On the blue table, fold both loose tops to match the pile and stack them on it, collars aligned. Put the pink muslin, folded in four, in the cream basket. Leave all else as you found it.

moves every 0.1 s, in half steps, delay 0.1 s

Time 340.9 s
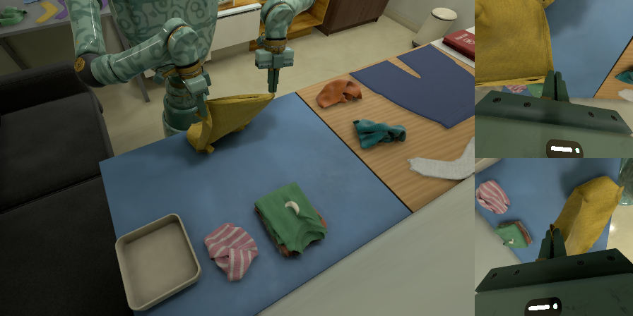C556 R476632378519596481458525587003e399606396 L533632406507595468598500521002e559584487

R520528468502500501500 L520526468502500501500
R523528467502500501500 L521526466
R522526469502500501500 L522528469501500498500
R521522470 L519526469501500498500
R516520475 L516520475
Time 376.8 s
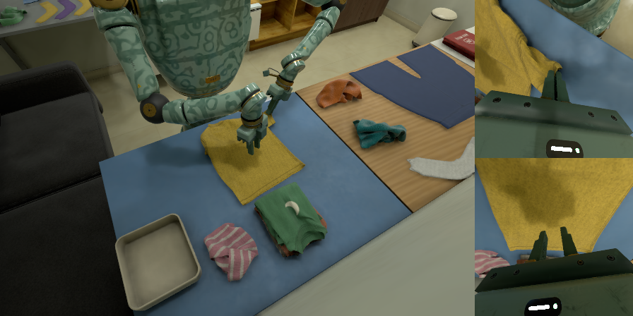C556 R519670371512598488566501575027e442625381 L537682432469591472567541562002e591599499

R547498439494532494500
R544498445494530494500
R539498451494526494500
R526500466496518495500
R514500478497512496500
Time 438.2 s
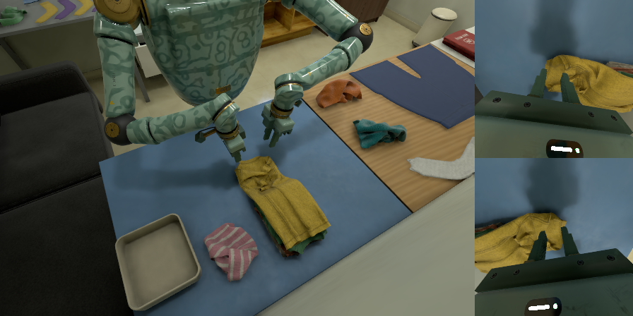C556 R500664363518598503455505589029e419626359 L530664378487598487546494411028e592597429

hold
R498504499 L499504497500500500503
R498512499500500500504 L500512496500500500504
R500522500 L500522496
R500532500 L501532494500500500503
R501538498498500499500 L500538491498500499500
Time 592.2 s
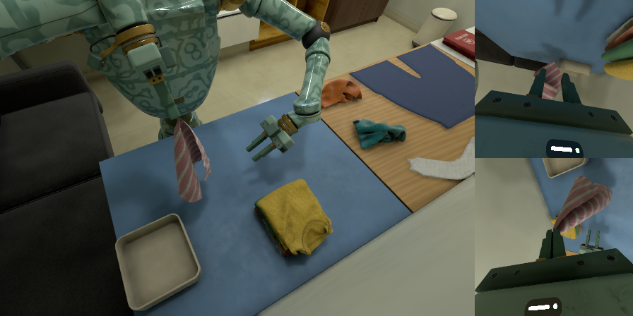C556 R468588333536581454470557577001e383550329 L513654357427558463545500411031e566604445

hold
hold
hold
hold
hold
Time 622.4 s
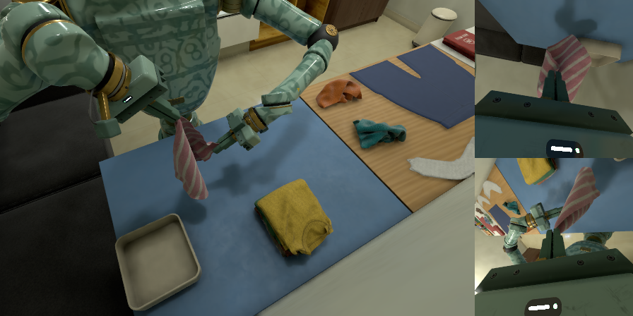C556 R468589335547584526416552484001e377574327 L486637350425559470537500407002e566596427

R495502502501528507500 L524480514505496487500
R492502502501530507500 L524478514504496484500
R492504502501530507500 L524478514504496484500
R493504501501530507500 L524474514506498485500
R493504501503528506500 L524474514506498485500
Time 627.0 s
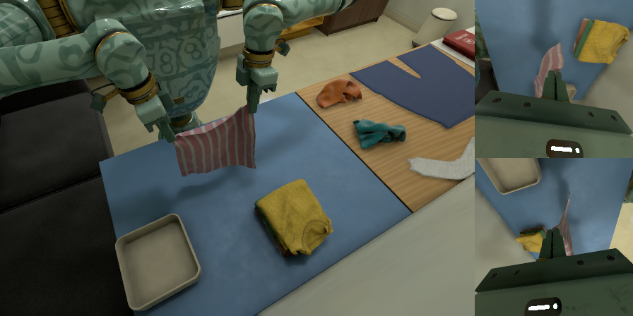C556 R461610338522598496457514589001e377561327 L510610362498599483546486412002e566558418

R501506489504500493500 L507504492505500487500
R502508485505500491500 L509506489507500483500
R502508485504500489500 L509508489508500482500
R503508486504502489500 L510508490509500480500
R502508485506502490500 L511506488509500480500
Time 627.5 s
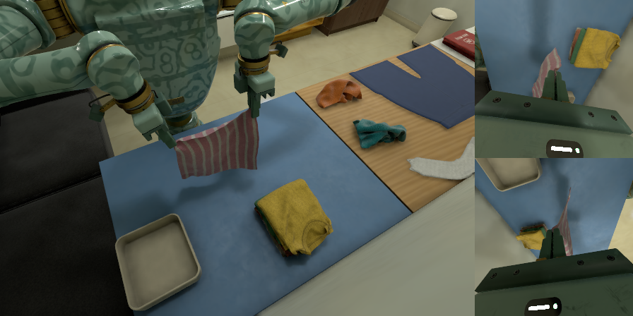C556 R462612334529596499458514590001e373567327 L513612359511599490544486411002e561554410

R503506486505500491500 L510506490508500482500
R502506488502500492500 L508506490506500485500
R502504492501500494500 L506502494504498489500
R499502497502500497500 L504502497
R500500500 L500500500501500498500
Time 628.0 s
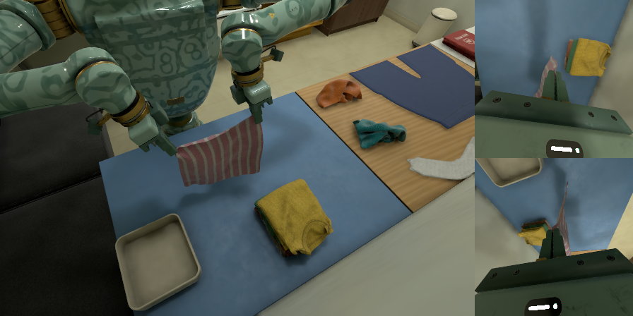C556 R462614331536593502459513590001e370571327 L515614357524597496542486410002e556551404

R500500500
hold
hold
hold
hold
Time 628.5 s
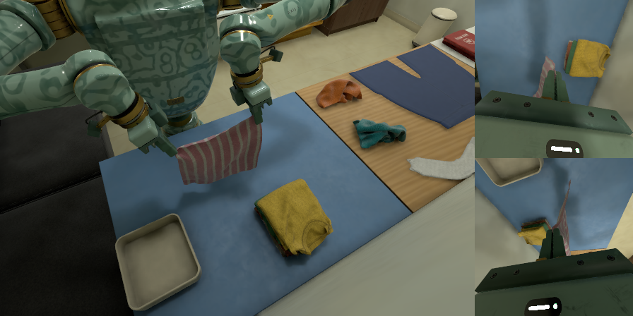C556 R462614331536593503459513590001e370571327 L515614357525597496542486410002e556551404

hold
hold
hold
hold
hold
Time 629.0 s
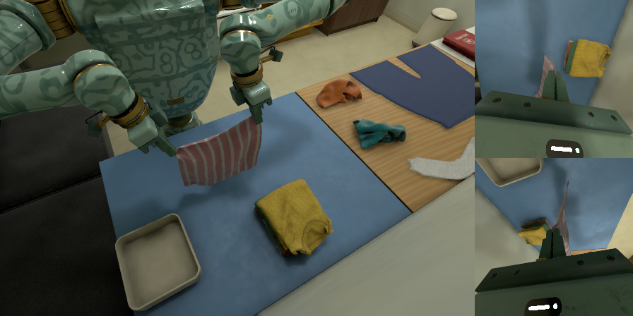C556 R462614331536593503459513590001e370571327 L515614357525597496542486410002e556551404

hold
hold
hold
hold
hold
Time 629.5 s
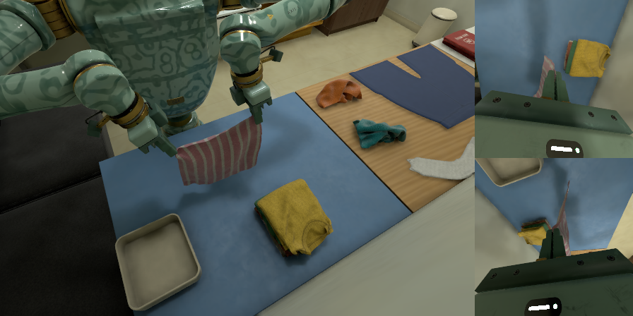C556 R462614331536593503459513590001e370571327 L515614357525597496542486410002e556551404

hold
R504500493 L504502493
R509504484 L510504483
R515508469 L517508469
R522512457501500498500 L522512457
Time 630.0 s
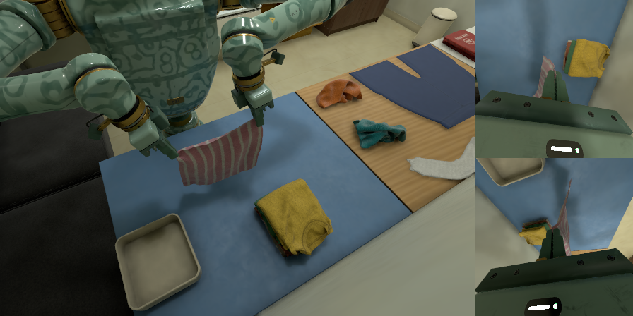C556 R464615327536593503459513590001e372572327 L517615353524597497542486410002e556553403

R523516454 L522516453499500502500
R522518457 L520518456
R518518467 L517520466496500503500
R513518477 L514520476
R507520488 L508518486498500503500
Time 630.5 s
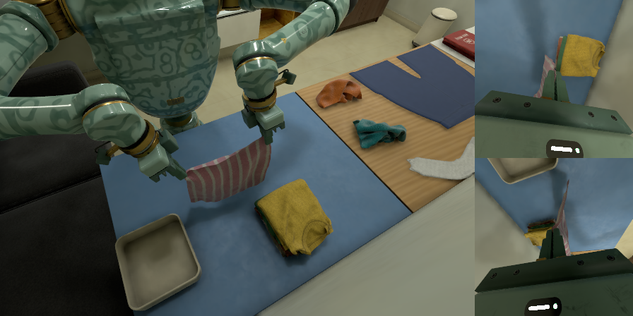C556 R469620317537593503459513590001e378576327 L522620343523597496542486411002e555559400

R501522494 L501520494
R494520510502500501500 L494520510501500503500
R485522526506500501500 L487522527503500502500
R480522539506498501500 L482522540505498503500
R478520545505498503500 L477520546507498504500
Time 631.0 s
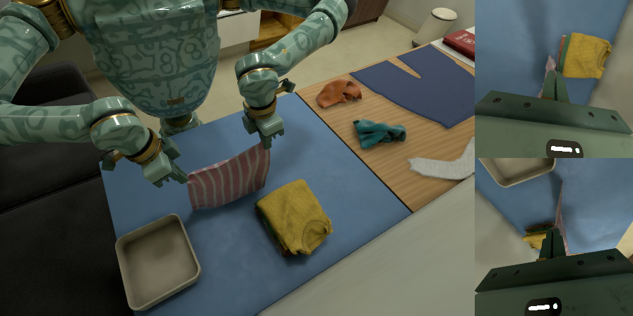C556 R467626321536593506459510591001e376579327 L520626347520598498543489410002e556562401

R478516545507496504500 L477516546509498505500
R478512543509496505500 L479512546510498503500
R478510543510496506500 L480508544511498504500
R478510543510496506500 L478508543510498506500
R478510545510496506500 L478510543510498506500
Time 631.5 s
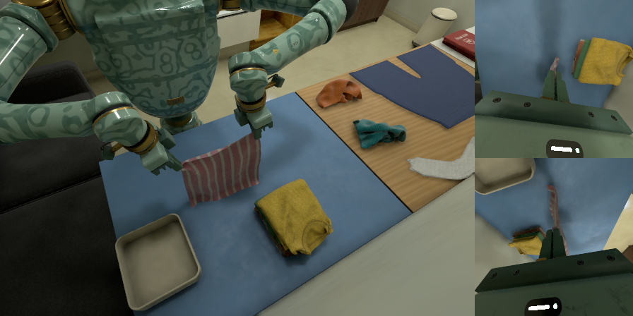C556 R461630332532594514456501590001e372580328 L514630358516598506545498410002e557562402

R478510543509496505500 L480512544510498506500
R480514539509496505500 L482514540510498503500
R481518538509498505500 L480518539510498503500
R480522537509498505500 L481520538509498505500
R480526537510496503500 L481524538509498505500
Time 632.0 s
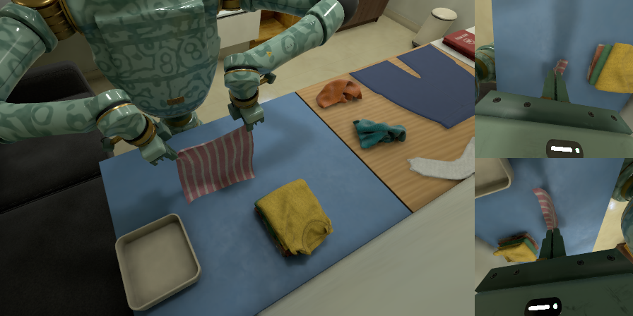C556 R456634343527594522453492588001e369582328 L509634369512598515546508412002e558564403

R482528536510496503500 L482526536509498505500
R483528534509496505500 L482528536509498505500
R482528536509496505500 L482528536509498505500
R483526534509496505500 L482528536510498506500
R483526534509496505500 L483526534510498506500
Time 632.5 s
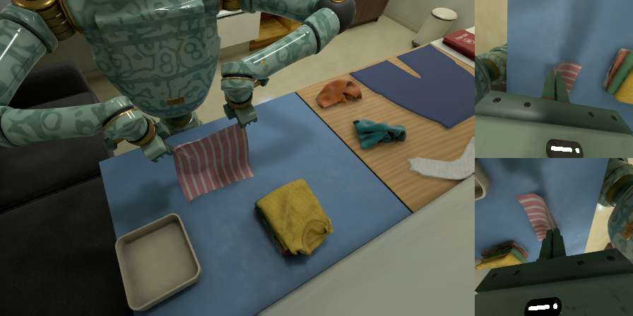C556 R451641352523592531451484585001e367587330 L504642378508597523547517413002e558569403

R483528534509496505500 L482526536510498506500
R483528534509496505500 L483526534509498505500
R483528534510496506500 L483528534509498505500
R483528534510496506500 L483528534510498506500
R483530534509496505500 L483528534510498506500
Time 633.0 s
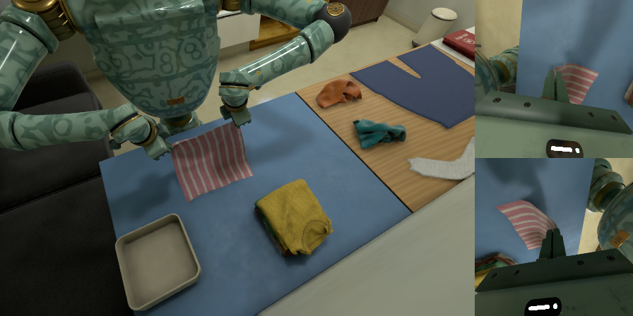C556 R447649361517590540449474582001e366592331 L500649387503595532547527416002e558575403

R482528533509496505500 L482528533510498506500
R481528535509496505500 L482526533509498505500
R483526534510496503500 L483526534510498503500
R483528534510498503500 L482526536509498505500
R485524531507498504500 L485524531507498504500
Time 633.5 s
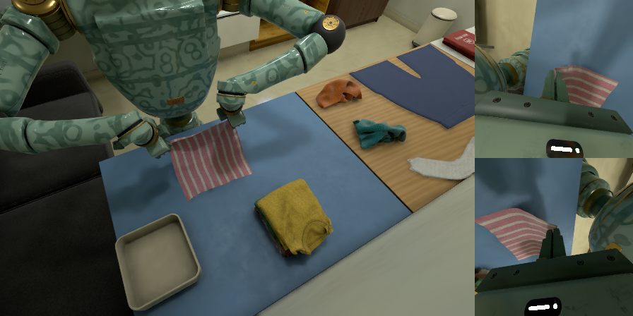C556 R442657370513587547447465578001e364598333 L495657396498592540547536420002e557582403

R487520527507496504500 L488520525507498504500
R489514519 L489514519
R493510512 L493508512503500502500
R497504505502500501500
hold
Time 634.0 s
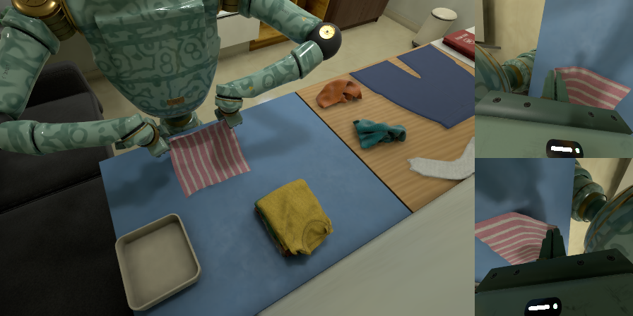C556 R440660374510586551446462575001e364600334 L493660401496590544547540421002e557585403

hold
hold
hold
R501498498499500502500 L502498497
R504496493496500503500 L505496491
R507492483495500504500 L509494484497500501500
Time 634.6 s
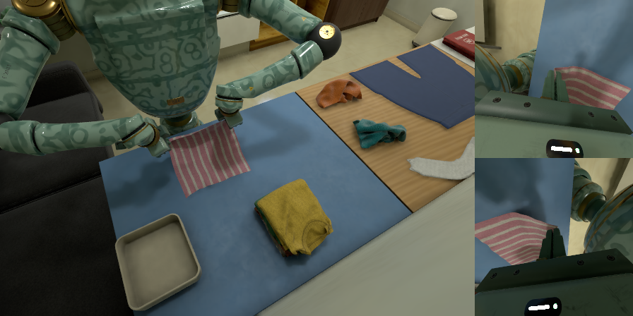C556 R441660374509586550447462576001e365600334 L494660400496590544547540421002e557585403

R512490475494500506500 L513492477496500503500
R515492469494500506500 L516492470495500504500
R518494467496500507500 L517496466
R518498464 L518500464499500502500
R519500462 L516500463
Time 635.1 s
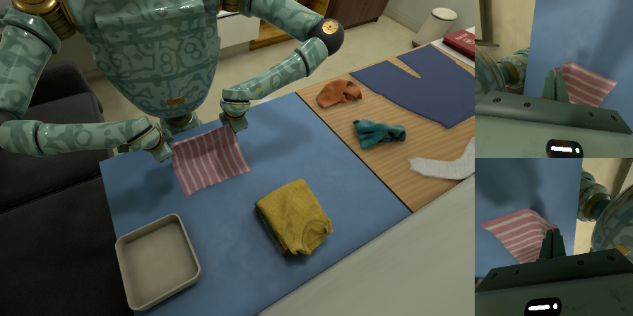C556 R445658365505588547449462577001e371596331 L498659392494591541546539420002e558583404

R518502464502500501500 L516502463502500501500
R517504466503498502500 L517504466503500502500
R516510468505498503500 L517510466505498503500
R516514468505498503500 L516514468505498503500
R516518470505498503500 L516518468505498503500
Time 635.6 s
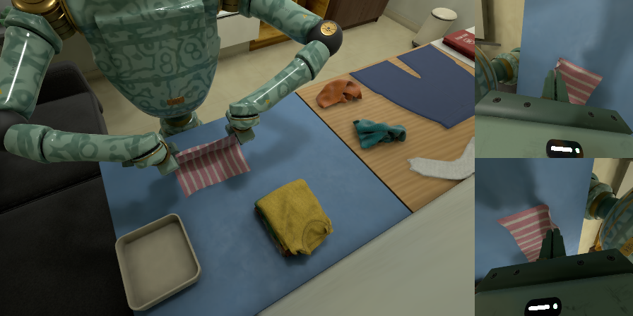C556 R449661356502587550449458575001e377597331 L502661382492589545546543423002e556584402

R516520472505498503500 L515520469505500503500
R514522471507498504500 L513522473507500504500
R513522473507498504500 L513524473507498504500
R514524476507498504500 L513526473507498504500
R513528477505498503500 L511528476505498503500
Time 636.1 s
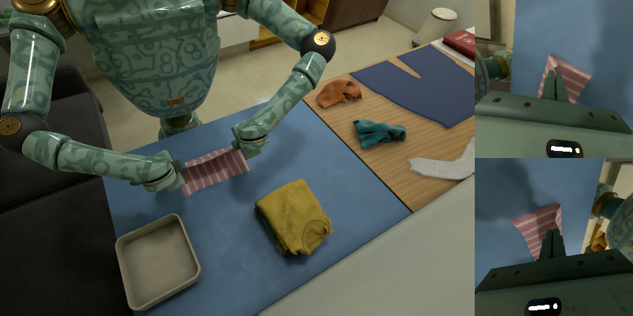C556 R453667349498583556449451571001e386600332 L506667375488585551545550426002e552589398

R510530478505498503500 L510528478505500503500
R509530480507498504500 L509530480507500504500
R509532480507498504500 L509532480507498504500
R510532483505498503500 L510532483508498502500
R508530486505498503500 L509530484506500501500
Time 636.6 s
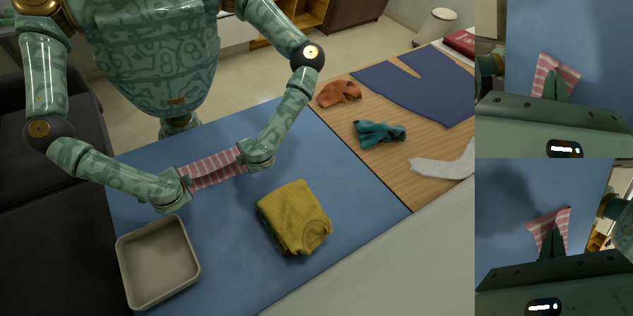C556 R456675343495579561449445566001e397605336 L509675369484581556544557430002e546595394

R506526490505498503500 L504526489505500503500
R504518493 L502518492
R502512497502500501500 L502512497502500501500
hold
hold
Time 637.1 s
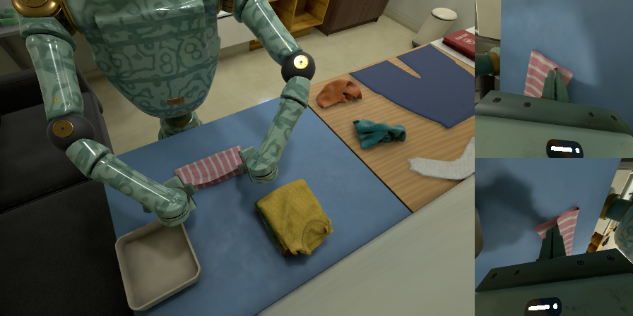C556 R457680341493577564449442564001e403607339 L510680367483579559543559432002e541599392

hold
R500500500
hold
L500502500
R500502500 L500504500502498501500
R501506498501498503500 L500506500
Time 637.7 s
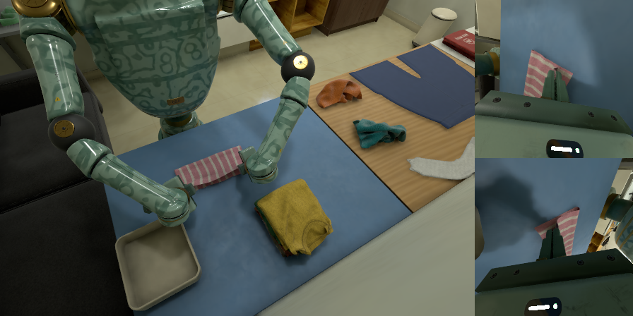C556 R457680341493577563449443564001e404607339 L510680367483579559543559432002e541599392

R500510496503498504500 L498508499502500501500
R502510497 L499508497502500501500
R499508497 L498506499
R500504500502500501511 L500504500500498500511
hold
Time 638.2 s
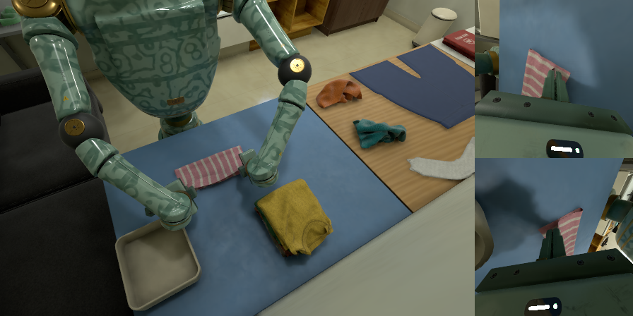C556 R457682340491576564450441563007e408608341 L510682367482578560543561434007e539601392

hold
hold
hold
hold
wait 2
R501494494499500497500 L503494495
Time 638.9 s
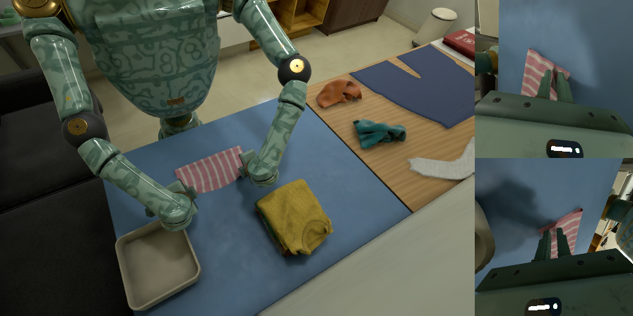C556 R457682340491576565450440563012e409608341 L510683367482578560544561434013e539601392

R505488487 L506486490497502498500
R510480483497504498500 L507478483492506498500
R511476483493508496503 L510472483488510498503
R509472489491514495500 L510468487487516499500
R508472498489522496500 L508468493484522500500
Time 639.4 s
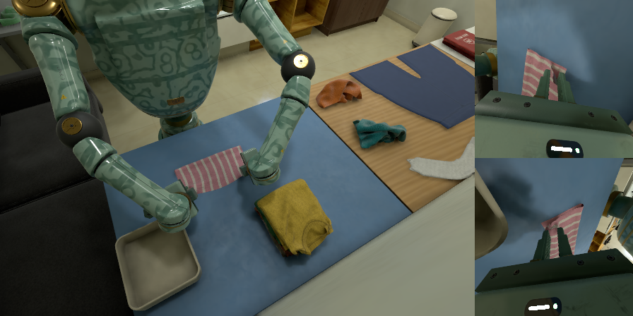C556 R459678336497579562452445568015e405606338 L512677363487583554539555426016e542597392

R509472505489526496500 L506472497483526502500
R510474508489526496503 L506476497483526502503
R509478509487526495500 L508480498483526502500
R510480510487526495500 L505482498484526500500
R511482513489526496500e458484488 L504484500484526500500
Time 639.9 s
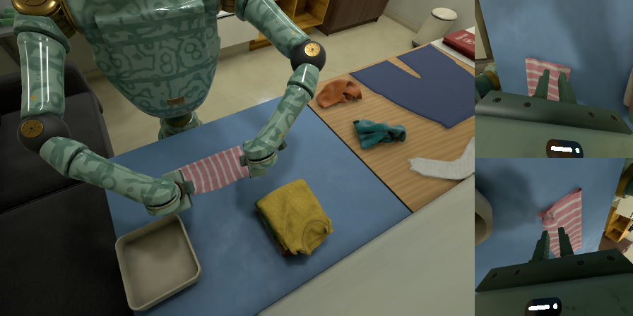C556 R462671338513585550468455584018e390602333 L514671362498590543519542411019e548592395

R511486513489528499503 L504488500485526503503
R511488517490528501500 L504490500488526505500
R510490524490528501500 L503490502491524504500
R510490528489530503500 L503490504491524504500
R510490531489530503500 L503492504491526504503
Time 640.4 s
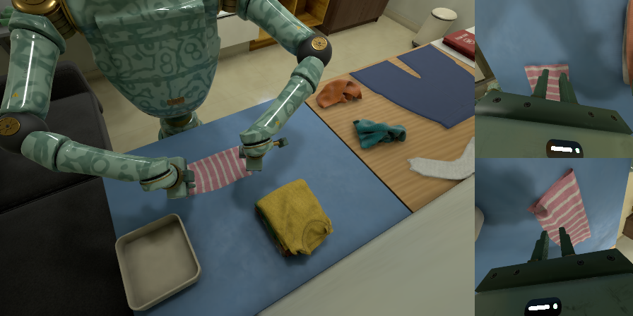C556 R465669343524590536492464593021e383598331 L515668362504595532497532405022e552591399

R512490536489528503500 L503492504491526504500
R513492542491528504503 L503492504491526504500
R515492543491530504500 L502494505493524505500
R517494544489530503500 L502494505493524505500
R517494544489528503500 L503494504491524504500
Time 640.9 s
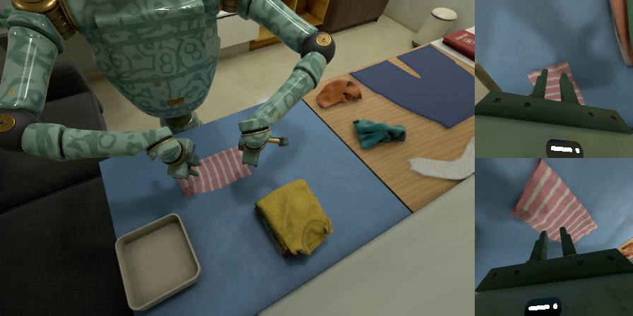C556 R469667354529594520518474595024e384595330 L516666363506597523473524407025e555591403

R518494542491528504500 L502494505491524504504
R521494544491530504500 L502496505491526504500
R523496540489530503500 L501496503491526504505
R525498537489530503500 L501498503491524504500
R529498534489530503503 L500498504491524504506
